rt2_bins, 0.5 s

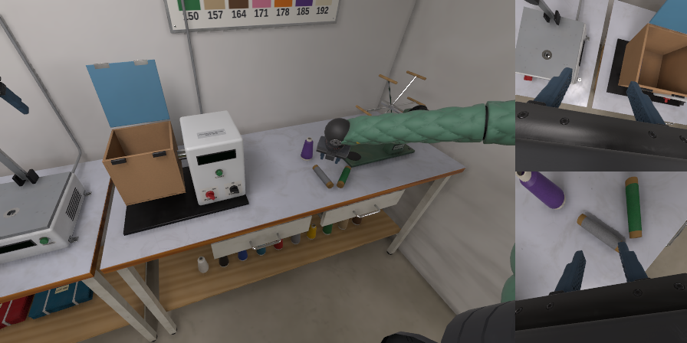R 755 -546 1024, 39 -29 -87, -68 -73 -5, 48. L 799 377 1355, 50 0 -86, 1 -100 0, 80. Camera 143 -29 1596, 72 -24 -65, -32 -95 0

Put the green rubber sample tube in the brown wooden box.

0 114 66 86 129 125 109 144 128 128 128 128 128 128 70
